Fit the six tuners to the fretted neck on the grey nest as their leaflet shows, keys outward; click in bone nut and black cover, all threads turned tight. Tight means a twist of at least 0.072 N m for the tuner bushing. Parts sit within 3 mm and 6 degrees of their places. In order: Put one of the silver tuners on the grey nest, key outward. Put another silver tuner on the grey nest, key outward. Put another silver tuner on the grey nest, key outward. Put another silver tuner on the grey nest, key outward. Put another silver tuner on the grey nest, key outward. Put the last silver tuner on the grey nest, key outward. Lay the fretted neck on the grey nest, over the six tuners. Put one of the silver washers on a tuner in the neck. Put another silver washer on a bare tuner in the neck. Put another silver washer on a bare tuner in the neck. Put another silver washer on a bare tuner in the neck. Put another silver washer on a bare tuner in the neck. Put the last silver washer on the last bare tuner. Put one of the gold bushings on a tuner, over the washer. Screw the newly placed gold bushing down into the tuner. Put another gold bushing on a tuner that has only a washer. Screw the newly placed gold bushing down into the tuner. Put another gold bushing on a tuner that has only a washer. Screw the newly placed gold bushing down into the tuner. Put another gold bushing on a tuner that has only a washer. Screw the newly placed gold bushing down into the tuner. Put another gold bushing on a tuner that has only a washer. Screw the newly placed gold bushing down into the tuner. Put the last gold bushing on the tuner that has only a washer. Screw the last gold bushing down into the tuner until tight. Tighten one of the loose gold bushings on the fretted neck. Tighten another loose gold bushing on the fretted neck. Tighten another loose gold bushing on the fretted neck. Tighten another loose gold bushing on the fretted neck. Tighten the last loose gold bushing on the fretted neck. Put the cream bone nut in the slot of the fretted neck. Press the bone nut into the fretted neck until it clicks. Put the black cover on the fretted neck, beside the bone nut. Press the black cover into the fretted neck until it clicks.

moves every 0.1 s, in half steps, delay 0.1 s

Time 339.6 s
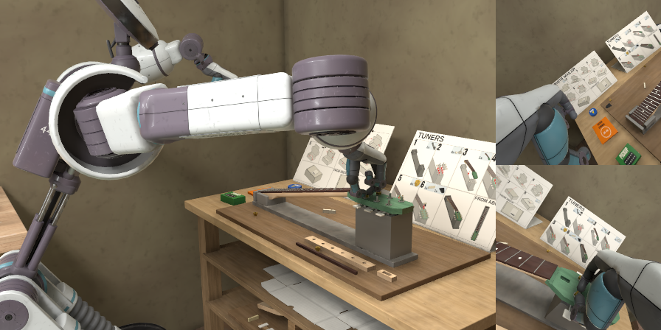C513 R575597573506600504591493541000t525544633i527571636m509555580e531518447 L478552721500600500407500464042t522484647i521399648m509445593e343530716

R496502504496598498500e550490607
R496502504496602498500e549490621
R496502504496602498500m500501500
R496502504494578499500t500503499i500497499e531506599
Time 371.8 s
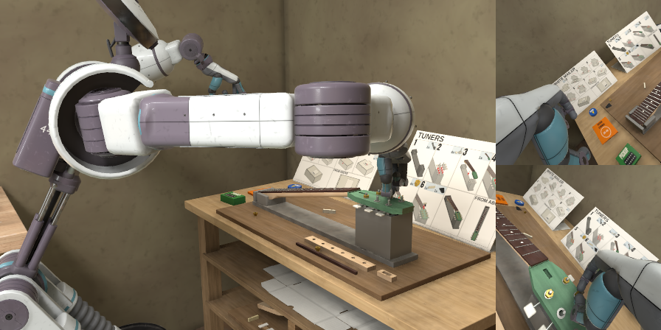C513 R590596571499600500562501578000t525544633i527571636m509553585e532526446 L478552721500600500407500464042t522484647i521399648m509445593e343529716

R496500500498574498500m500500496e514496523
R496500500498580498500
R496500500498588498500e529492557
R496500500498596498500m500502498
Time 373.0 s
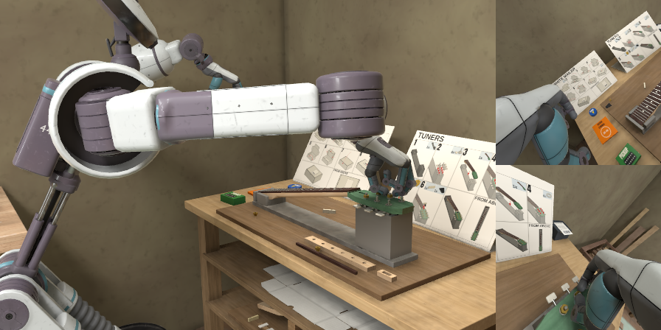C513 R589597570500600500585500447000t524543633i527572636m509555580e544525474 L478552721500600500407500464042t522484647i521399648m509445593e343529716

Rt500498500i500503500m500499503
R500500500500476500500m500500507
R502500498500436500500m500500508e480496436
R504500496502408500500m500500508e468494411
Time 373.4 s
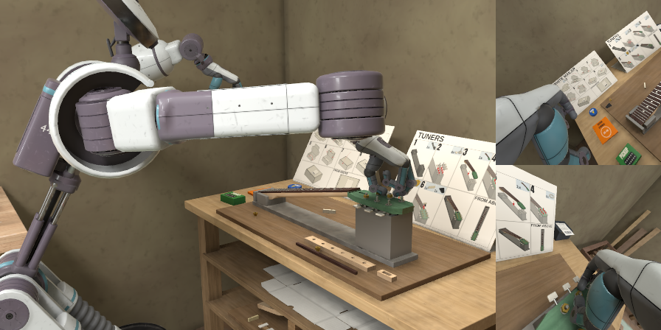C513 R589597571500600500588500453003t524541633i527575636m509554583e543525473 L478553721500600500407500464042t522484647i521399648m509445593e342529716

R502498496502400502500m499500506
R502496498502400500500e460504410
R504500500504402500500
R504500500504410502500e469494441
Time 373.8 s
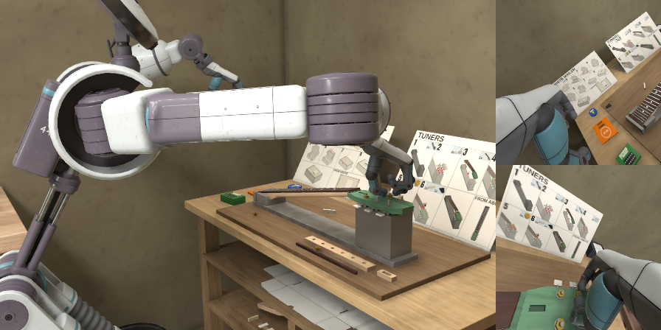C513 R589596571500600498598501520004t524541633i527576636m508554592e537524455 L478552720500600500407500464042t522484647i521399648m509445593e343529716

R504502500504422502500e478488460
R504502498504430502500t499500500
R504500500506434503500
R504502500504436502500m500500501
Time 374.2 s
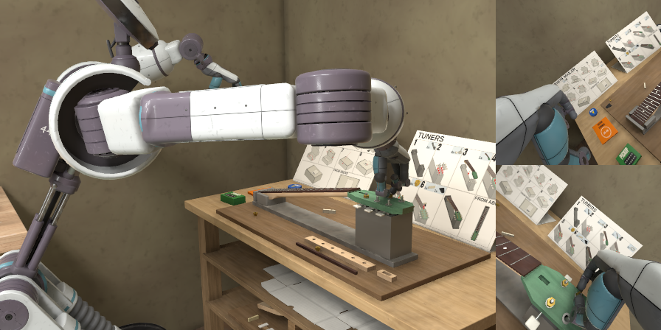C513 R590596571500600498570502572004t525541633i527576636m508554592e532523447 L478552721500600500407500464042t522484647i521399648m509445593e343529716

R504500502504438500500t500501500i500499500e504514504
R502500504504436500500t500504500i500495500e509530513
R500500504502434502500t500505500i500494500
R500500502502440502500t500501500i501494500
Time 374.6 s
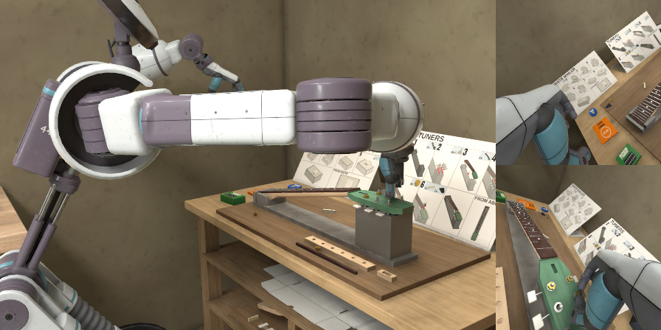C513 R590596572501600499530500595002t524542633i527574636m508554593e533527448 L478552721500600500407500464042t522484647i521399648m509445593e343529716

R502502502502466502500t500499499i501494499
R502502500500498502500t500502498i501497498m500500499
R500502498500534502500t500506497i500496497m500500497
R500500496500558500500t501509496i501495496m501499496e484470472
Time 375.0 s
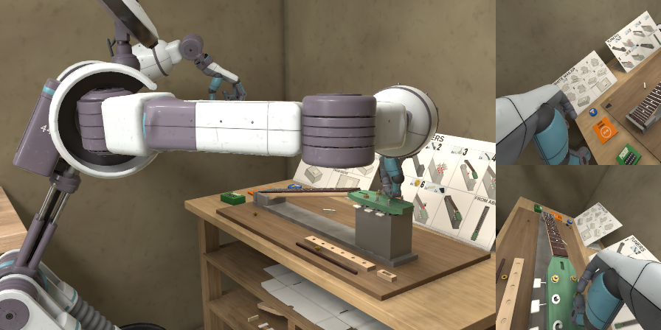C513 R590596572500600500505500600000t524541633i528569636m508554593e535531451 L478553721500600500407500464042t522484647i521399648m509445593e342529716

R498500496500564500500t500508497m501500496
R498500496500564498500m500500496
R498500498500564498500i501493496m500500496
R498500498500564498500m500500496e498480500
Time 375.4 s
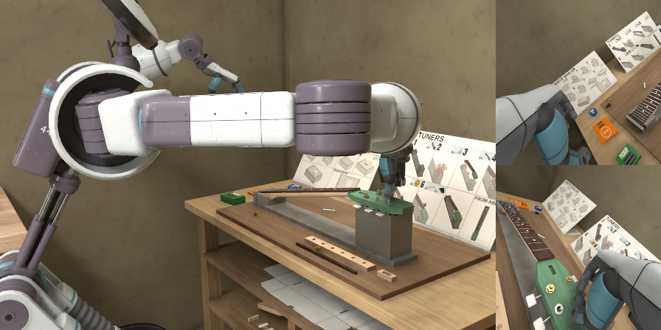C513 R590596571499600500547500588000t525543633i527571636m509554588e532526446 L478552721500600500407500464042t522484647i521399648m509445593e343530716

R498500498498566500500
R498500498498570498500m500500496
R496500498498578498500e519496536
R496500500498586498500m500500497
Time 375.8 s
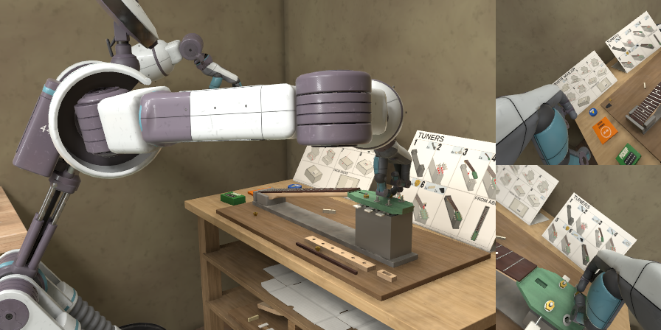C513 R590596571499600500583501555000t525543633i527571636m509554583e533523448 L478552721500600500407500464042t522484647i521399648m509445593e343529716

R496502500498592498500m500501498e534490571
R496500500498598498500
R496500502496602498500m500502498e539494598
R496500502494596499500t500505498i501494497m500501499
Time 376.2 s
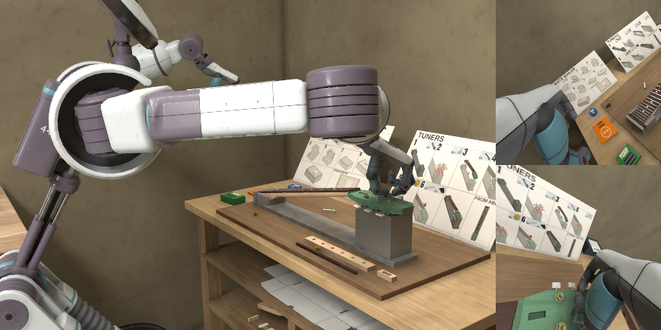C513 R589597571499600502600501492000t524543633i527571636m509555580e539522460 L478552721500600500407500464042t522484647i521399648m509445593e343529716

R496500502494562499500t500502499i500498499m500499500
R496500502496520500500t500499500i500501500m500499501
R500500500498464500500e491494471
R502500498498420502500t500498500i500501500
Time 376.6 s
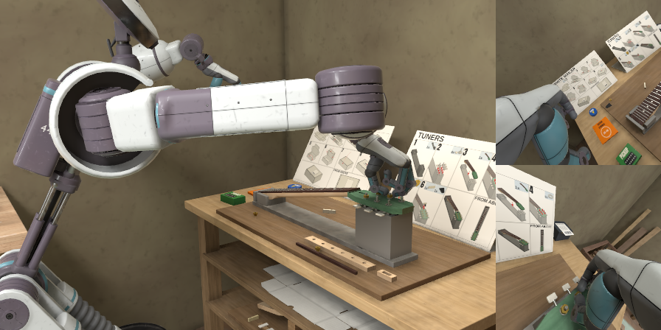C513 R589597571500600501586500449000t524544633i527572636m509555579e543523473 L478553721500600500407500464042t522484647i521399648m509445593e343529716

R502500496498400502500t500498500i500501500e465496404
R502500498500398500500t500497500i499504500m500499502
R502500500504402500500t500499500e461506416
R504500500504406502500m500500504e466494433
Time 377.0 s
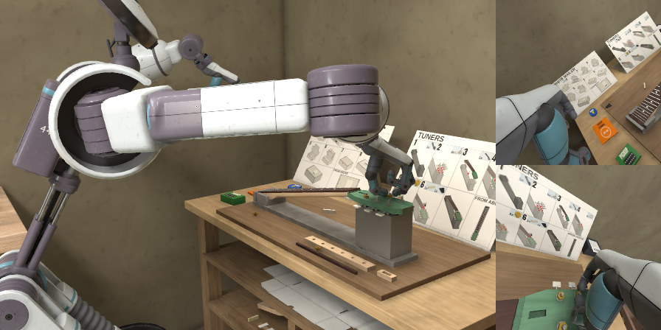C513 R589597571500600498599500511003t524541633i527574636m509554580e538522458 L478552721500600500407500464042t522484647i521399648m509445593e343529716

R504498500504416502500m500500506
R502502500504426502500e483502468
R502502500504432502500m500500503
R504500500504434500500m500500503
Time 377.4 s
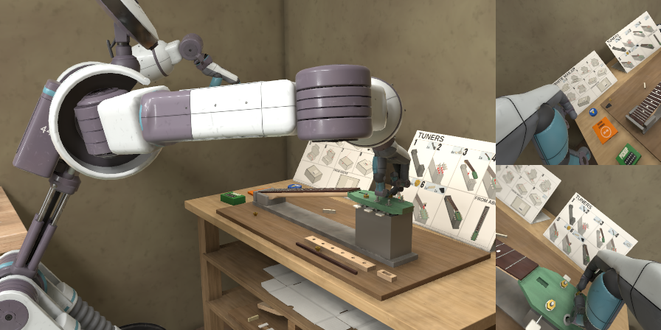C513 R589597571500600498574501567004t524541633i526576636m509554586e533521448 L478552721500600500407500464042t522484647i521399648m509445593e343530716

R504500500504436500500i500499499m500500504e500514498
R502498502504438502500t500502500i501497499m500501505
R502498504502434502500t500505500i501494499e511556513
R500504504502432502500i501495500e514578519
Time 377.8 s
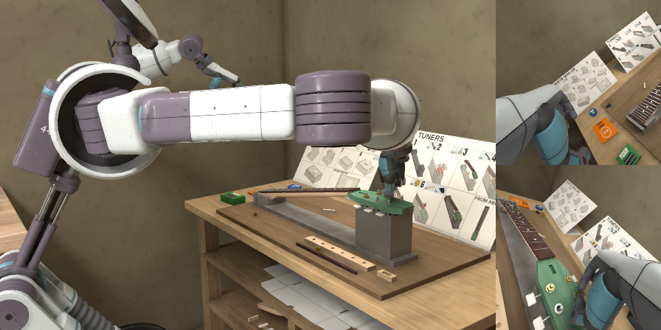C513 R590596572501600500536500593003t524541633i527575635m509554591e532524447 L478552721500600500407500464042t522484647i521399648m509445593e343529716

R502504502502452502500t500499500i500495500
Rt500500499i500499500
R500500500500516502500t500503498i500498498m500500499
R498500498498548502500t501506497i501496497m500499496
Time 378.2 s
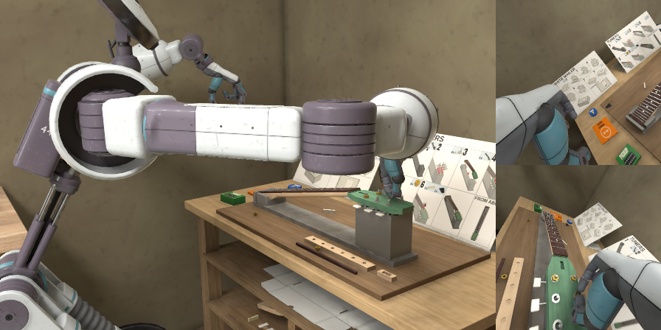C513 R590596572501600500503500600000t524542633i527570636m509555593e535534450 L478552721500600500407500464042t522484647i521399648m509445593e343530716

R498500498500562500500t501507497i501495497
R498500498500564498500i501494497m500500496
R498500498500564498500m500500496e491468487
R496500498500564498500m500500496
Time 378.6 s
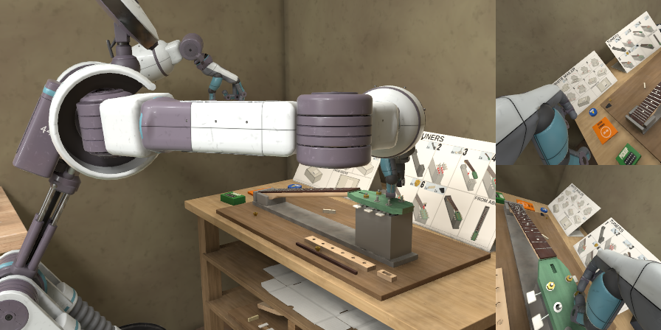C513 R590597571499600500542501591000t524543633i527571635m509554588e532530446 L478552721500600500407500464042t522484647i521399648m509445593e343530716

R496500500500566498500m500500496e502482504
R496500500500568498500
R496500500498574498500m500500496
R496500500498582500500e522490542
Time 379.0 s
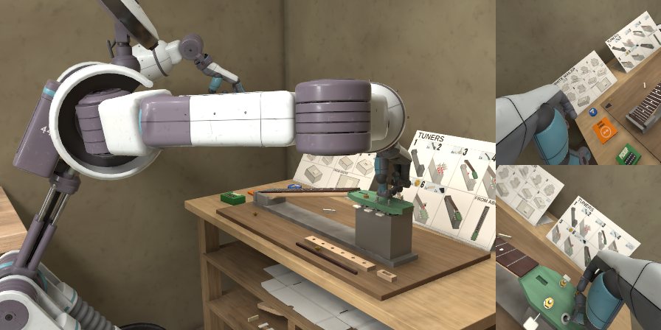C513 R590597571499600500579500561000t524543633i527571635m509554583e532526447 L478553721500600500407500464042t522484647i521399648m509445593e343530716

R494500501498588500500i501493497m500501497
R494500501498596498500e537496580
R494500501496600498500e540496592
R494500503496602498500
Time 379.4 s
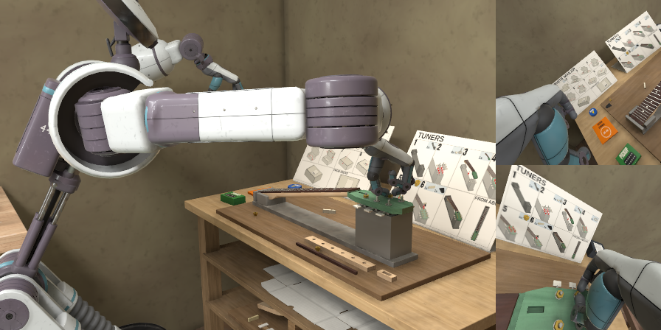C513 R589597570499600502600501501000t524543633i527571635m509555580e538525457 L478553721500600500407500464042t522484647i521399648m509445593e343529716

R495500506494582497500t500504499i501496499e532502591
R496500504494544499500t500501500i500500499
Rt500499500i500501500
hold
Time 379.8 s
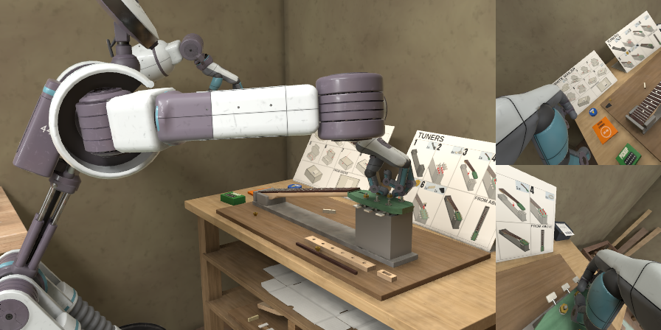C513 R589597571500600501585500448000t524544633i527571636m509555579e544525473 L478553721500600500407500464042t522484647i521399648m509445593e343529716

Rt500498500i500501500
R500500502t501498500i500502500
Rt500498500i499503500
Rt500499500m500499503
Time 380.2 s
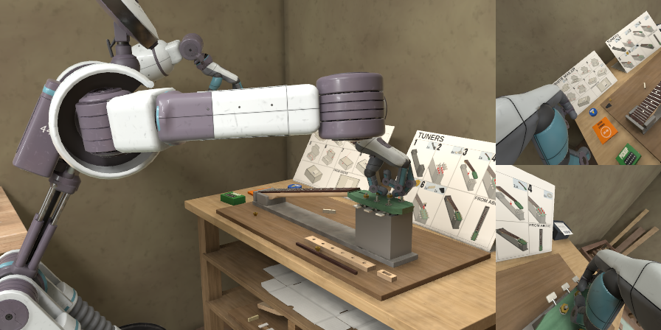C513 R589597571500600500585500447002t524542633i527573636m509555579e544525474 L478552721500600500407500464042t522484647i521399648m509445593e343529716

R500500500500494500500i500502500m500499507
R502500498500458500500m500500507
R504500498502420502500m500500508e473492421
R502500496502402502500m500500506
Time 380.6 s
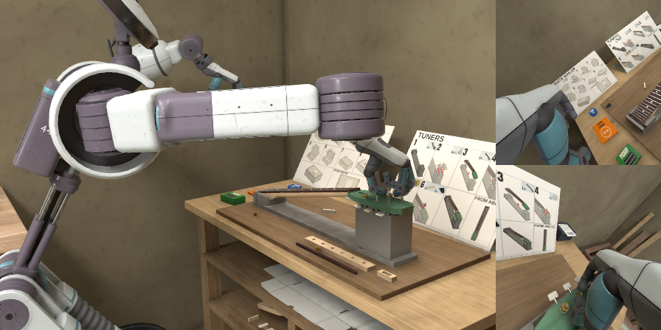C513 R589597571500600499591500458004t524541633i527576636m509554586e543525471 L478553721500600500407500464042t522484647i521399648m509445593e343529716

R502498496502398500500m500500505e460502406
R504500498504400500500
R504498500504406502500e464498428
R504500500504418502500e473486449
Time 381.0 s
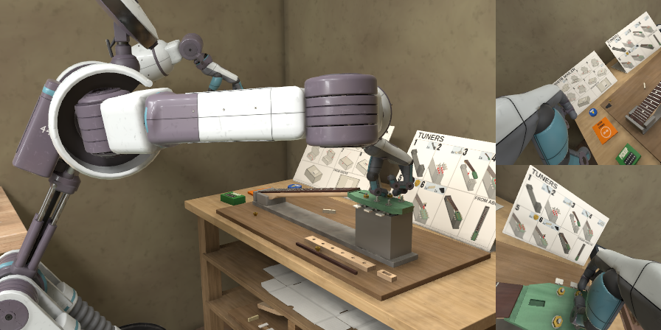C513 R589597571500600498596501529004t524541633i527576636m509554592e536525453 L478552720500600500407500464042t522484647i521399648m509445593e343529716

R504502498504428500500
R502502498506432503500t499500500
R504500500506434503500
R504498502504438500500
